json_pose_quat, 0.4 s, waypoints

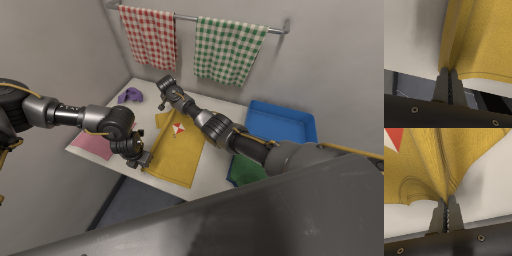R 699 -76 70, 30 -17 -94, 56 83 3, 4. L 384 133 69, 1 1 -100, -55 -83 -2, 3. Base. Head -15 56. Camera 119 -18 679, 54 -14 -83, -26 -97 0
{"right": {"position": [0.699, -0.076, 0.070], "rotation": [0.171, 0.289, 0.941, -0.039], "gripper": 0.004}, "left": {"position": [0.384, 0.133, 0.069], "rotation": [0.008, -0.957, 0.290, -0.005], "gripper": 0.003}, "base": [0.000, 0.000, 0.000], "head": [-0.261, 0.977]}

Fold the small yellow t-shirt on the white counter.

{"right": {"position": [0.703, -0.069, 0.128], "rotation": [0.193, 0.304, 0.933, 0.002], "gripper": 0.005}, "left": {"position": [0.393, 0.144, 0.128], "rotation": [-0.001, -0.957, 0.292, 0.001], "gripper": 0.001}, "base": [0.001, 0.000, 0.000], "head": [-0.260, 0.976]}
